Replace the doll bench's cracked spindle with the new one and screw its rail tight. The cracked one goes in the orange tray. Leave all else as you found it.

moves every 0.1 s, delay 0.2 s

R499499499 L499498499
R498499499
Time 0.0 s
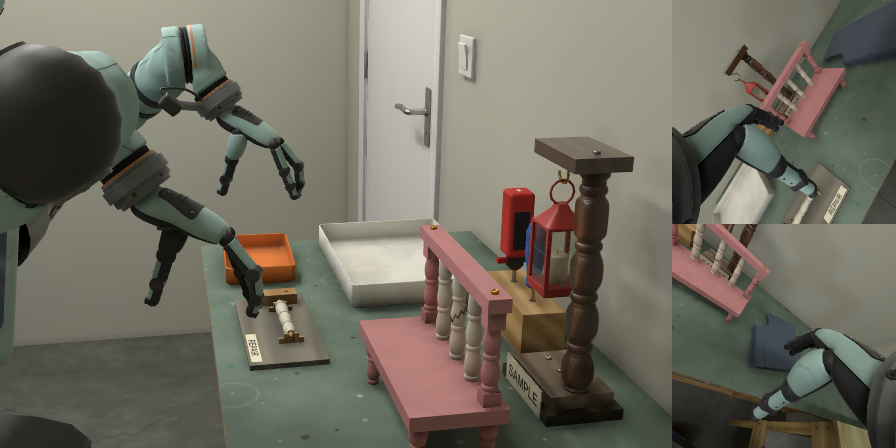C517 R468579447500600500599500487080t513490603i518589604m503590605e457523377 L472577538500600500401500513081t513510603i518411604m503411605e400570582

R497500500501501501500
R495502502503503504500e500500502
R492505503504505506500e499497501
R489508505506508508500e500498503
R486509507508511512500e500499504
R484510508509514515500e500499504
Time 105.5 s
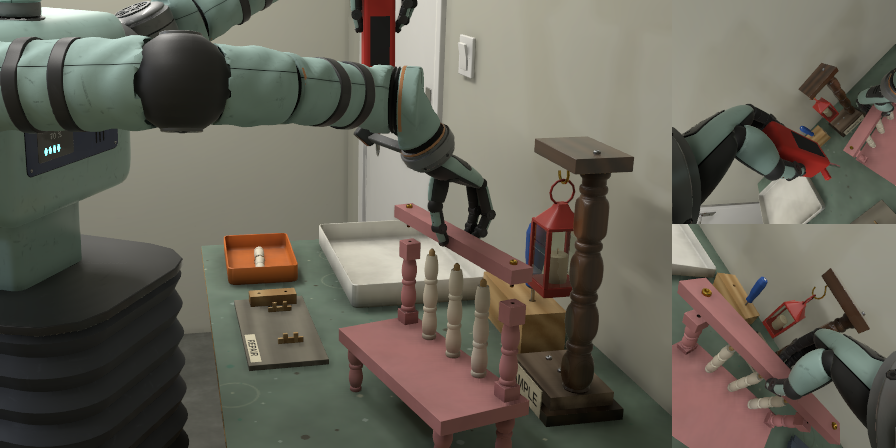C517 R537585514500600498590500544023t513521604i518557605m503557606e463528452 L513523552500600500401500484036t511489605i517441605m503439605e482500619

hold
hold
hold
R498498500
hold
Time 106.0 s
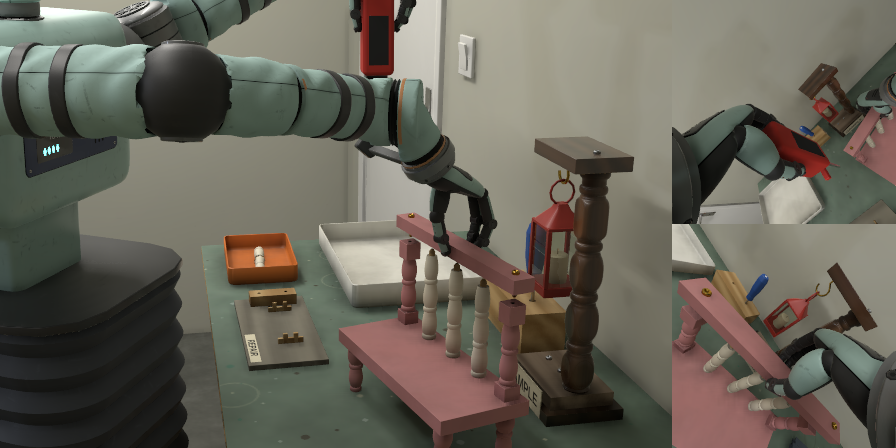C517 R537587514502600498590499544023t513521604i518557605m503557606e464530453 L513523552500600500401500484036t511489605i517441605m503439605e482500619

Lt501473494
hold
hold
R497501500
R497504501
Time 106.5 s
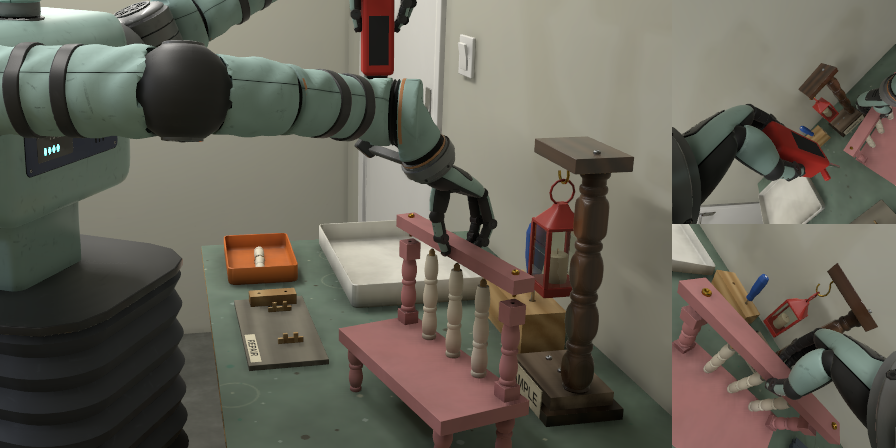C517 R537587514502600498590499544023t513521604i518557605m503557606e464530453 L513523552500600500401500484036t510489605i517441605m503439605e482500619

R497504500
R498502499
R498500499
hold
hold
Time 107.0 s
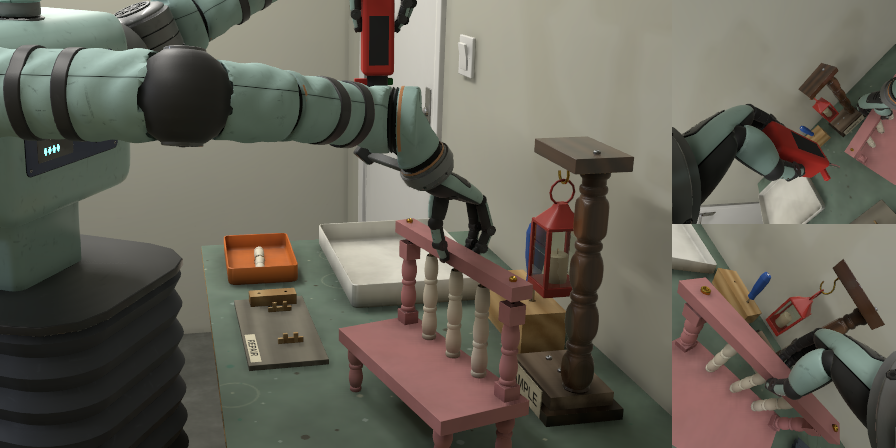C517 R537590514502600498590499544023t513521604i518557605m503557606e464531453 L513523552500600500401500484036t510489605i517441605m503439605e482500619

R497495499500500501500
R496493499
R497494499499500500500
R498497499
R498501499
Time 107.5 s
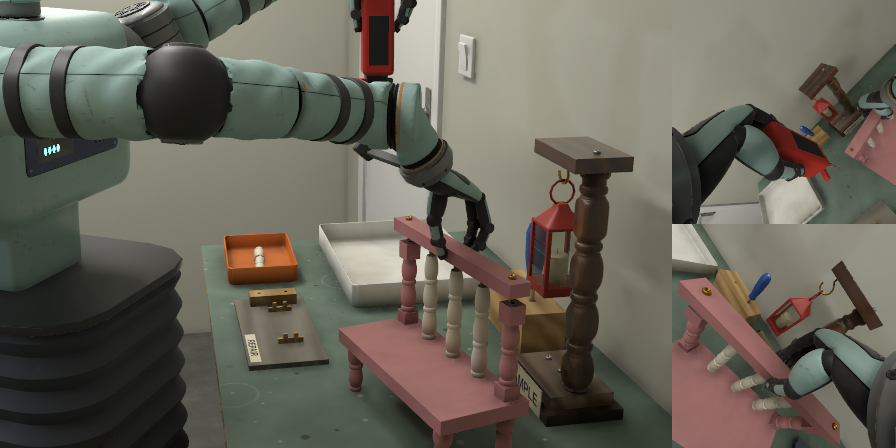C517 R536588514501600498590500544023t513521604i518557605m503557606e464531452 L513523552500600500401500484036t510489605i517441605m503439605e482500619

R498503500
R500502500
R502500501
R502498501
R501497500t500515496
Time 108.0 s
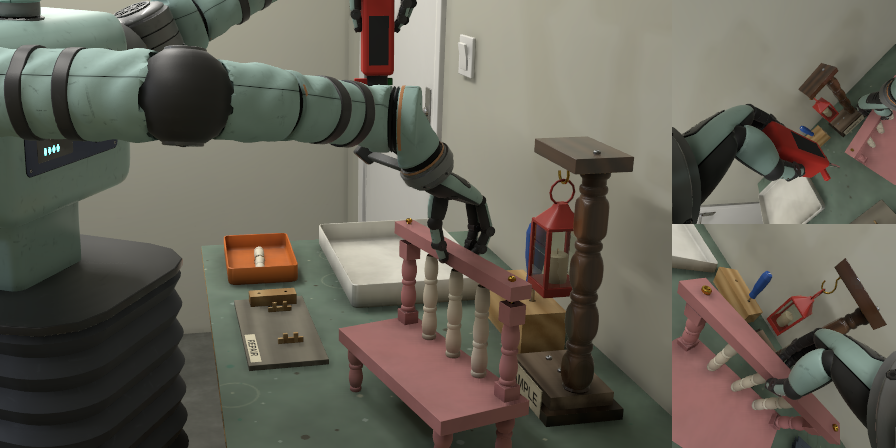C517 R537590514501600497590500544023t513521604i518557605m503557606e464531453 L513523552500600500401500484036t510489605i517441605m503439605e482500619

R500498500
R498498500
R496498499
R494498498
R495498498
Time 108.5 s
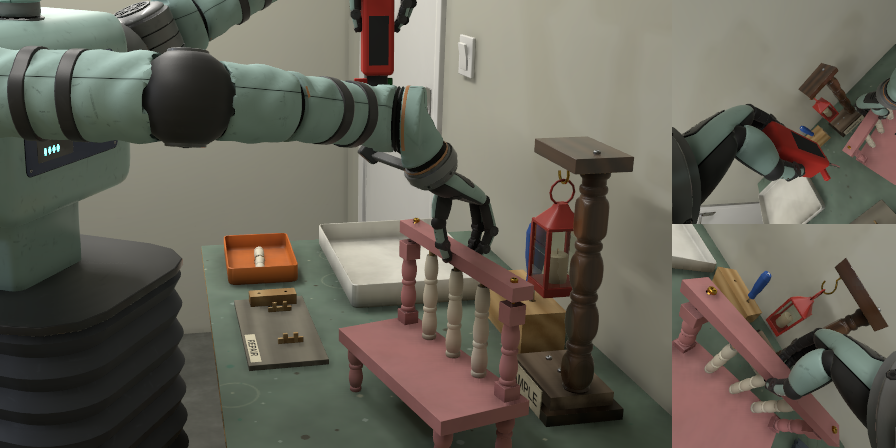C517 R538590515501600497590500544023t513521604i518557605m503557606e464532455 L513523552500600500401500484036t510489605i517441605m503439605e482500619

hold
hold
R499497499502501500500
R500495499503502500500
R499496499502501500500
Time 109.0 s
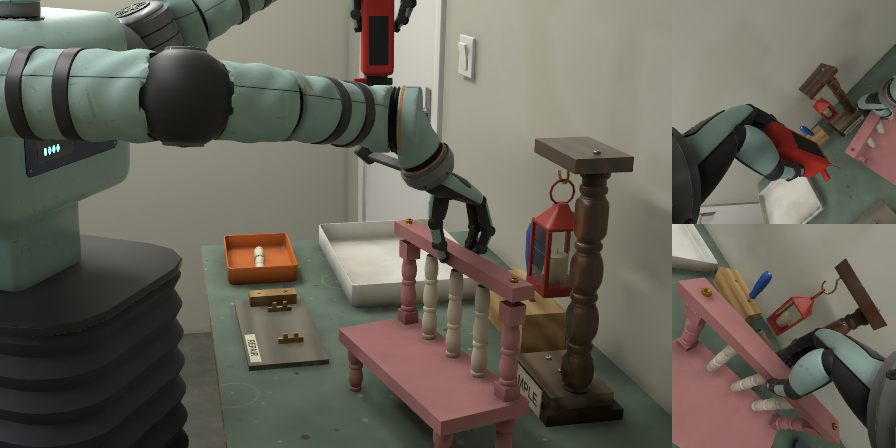C517 R537590514501600497590500544023t513521604i518557605m503557606e464531453 L513523552500600500401500484036t510489605i517441605m503439605e482500619

hold
R498499500499500499500
R498500500498500499500
R497499500498499499500
R496498499499498500500
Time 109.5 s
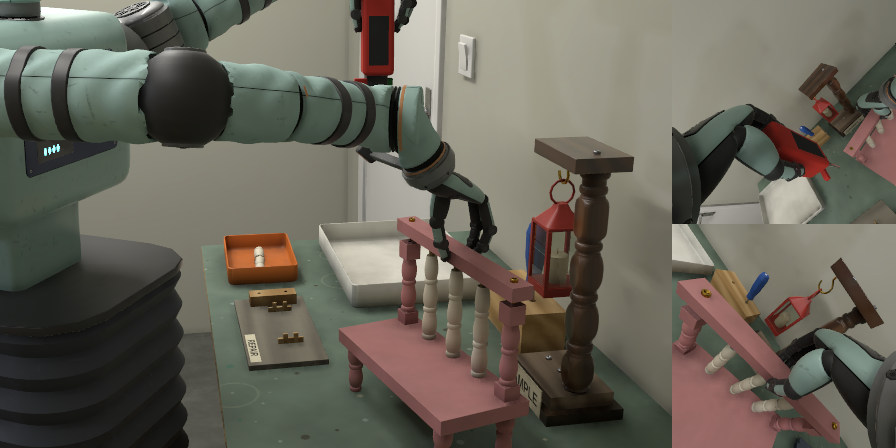C517 R537589514502600499590499543023t513521604i518557605m503557606e464532453 L513523552500600500401500484036t510489605i517441605m503439605e482500619

R496498498500498500500
R496499498
hold
hold
R499498500
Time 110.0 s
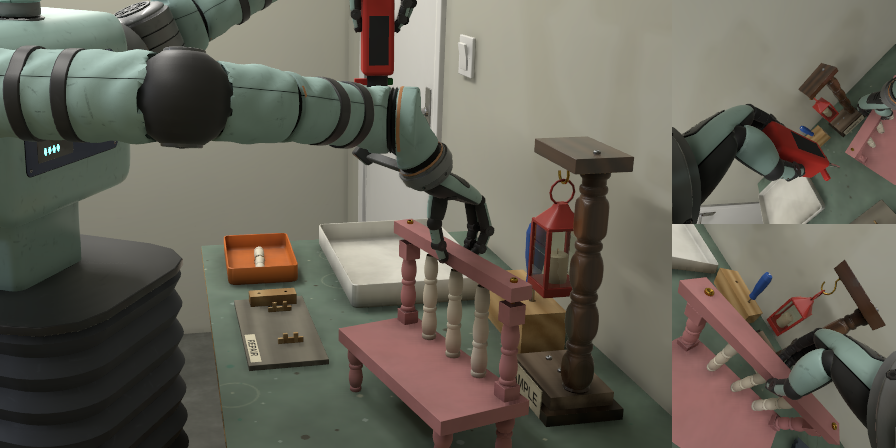C517 R537590514502600498589499545023t513521604i518557605m503557606e464531452 L513523552500600500401500484036t510489605i517441605m503439605e482500619

R499498500500501500500
R499498500
hold
hold
hold
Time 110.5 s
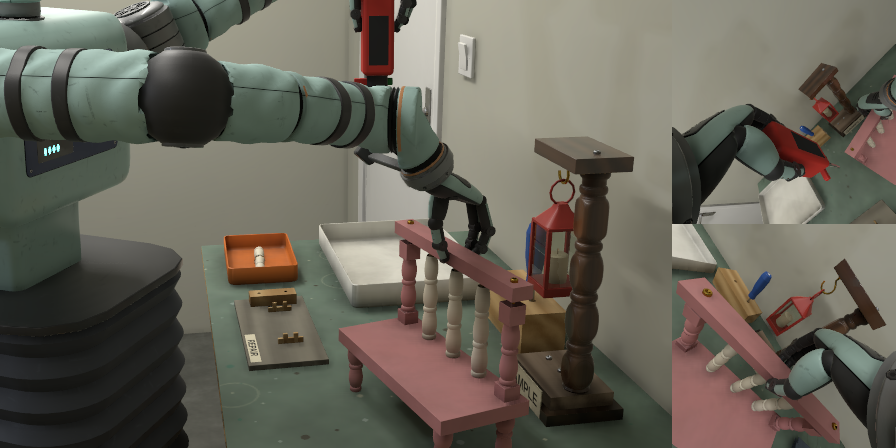C517 R537590514502600498590499544023t513521604i518557605m503557606e464532453 L513523552500600500401500484036t510489605i517441605m503439605e482500619

R498500499t501523492i500485495m500491496
R498503499t502527490i499482494m501489496
R498504499t502529489i499481493m501488495
R498503499m501488496
R498501499
hold
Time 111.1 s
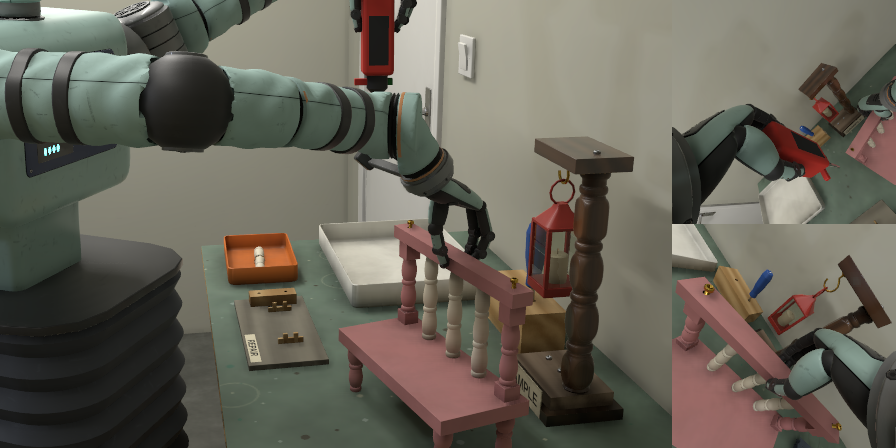C517 R537592514502600498590500544022t513521604i517556605m504556605e464533453 L513523552500600500401500484036t510489605i517441605m503439605e482500619

hold
R499501499 L506495489500503499500
R499503499 L515492477501507499500
R499504499 L523489467502510498500
L528488462501512497500
L531489459501513497500e525517460
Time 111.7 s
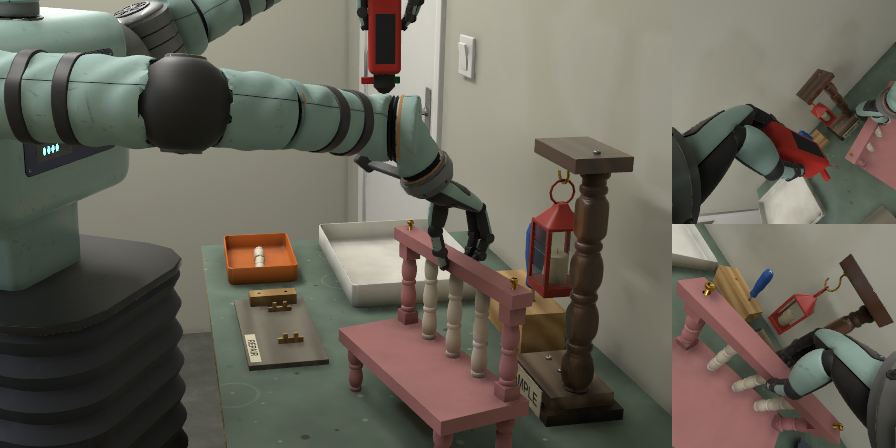C517 R537592514502600498590499544022t512521604i517556605m504556605e464533453 L516522548501600501401501489036t510489605i517441605m503439605e485501615

R498503499 L531490458501513497500e524520455
L529494457501514497500
L527499456501514497500
L524505455501514498500t503473494m501511496
L522510455501514498500
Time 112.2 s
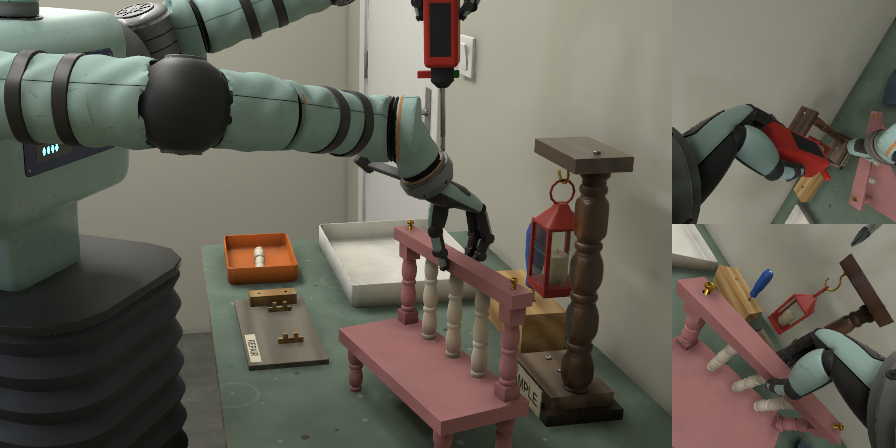C517 R537592514502600498590499544022t512521604i517556605m504556605e464533454 L533517526505600503401504513036t510489605i517441605m503439605e498509593

L521514455501514498500
L519517455501514499500
L514521455501514501500
L509523457501513502500
Rt504529489i500483494m500489496 L504523465500510502500
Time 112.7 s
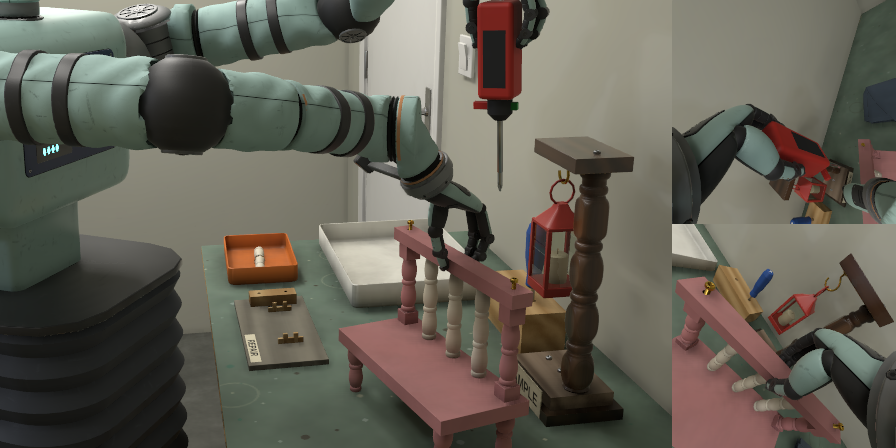C517 R537592514502600498590499544022t512521604i517556605m504556605e464533454 L547524502507600504408505538036t510489605i517441605m504439605e502519570

L501522474500507502500
L499520485500505501500
L498516493
L498509498
hold
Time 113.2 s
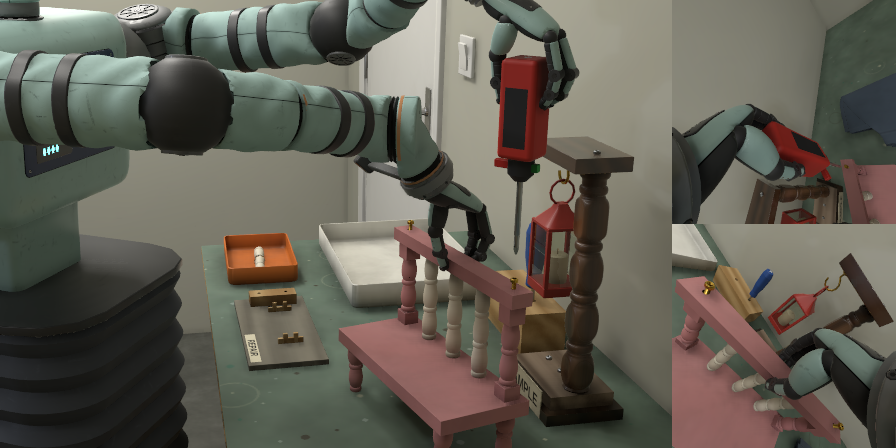C517 R537592514502600498590499544022t513521604i518556605m504556605e464533454 L550538486503600505415500553036t510489605i517441605m504439605e500525556

hold
hold
L499501501500500501500
L500504501
L500505501500500501500
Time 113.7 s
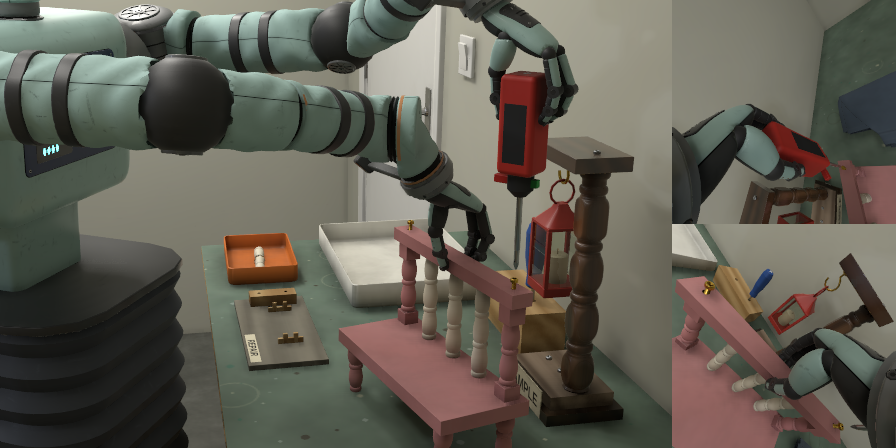C517 R537592514502600498590499544022t513521604i518556605m504556605e464533453 L550540485503600504416500554036t510489605i517441605m504439605e500527557

L499506501
L499507500
L498507500
L498507500
hold
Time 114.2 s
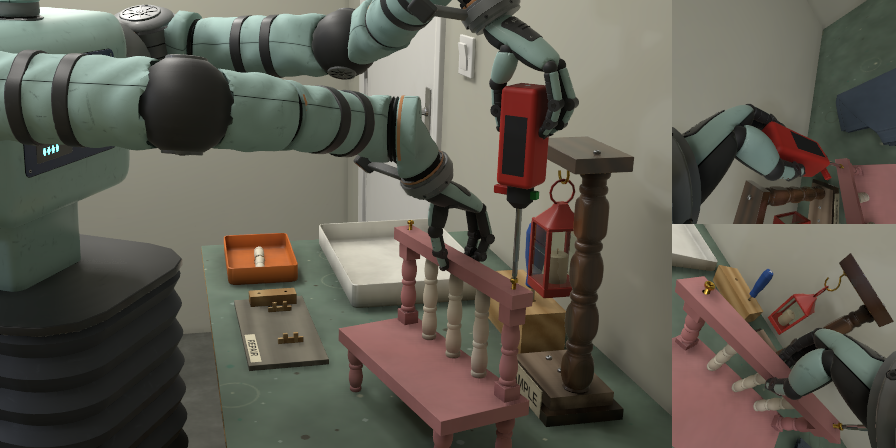C517 R537592514502600498590499544022t513521604i518556605m504556605e464533453 L550544485502600504416499554036t510489605i517441605m504439604e500530557

L501507500
L501507500
L500508500
L500508500
L501508500
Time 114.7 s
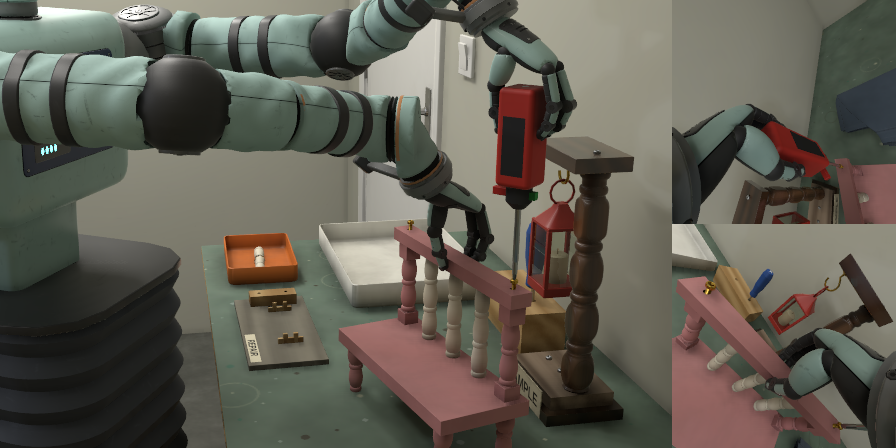C517 R537592514502600498590499544022t513521604i518556605m504556605e464533454 L550545485502600504416499554036t510489605i517441605m504440604e500530558

L501508500
L500508500
L500509500
Lt504472494m500508499
L501508500
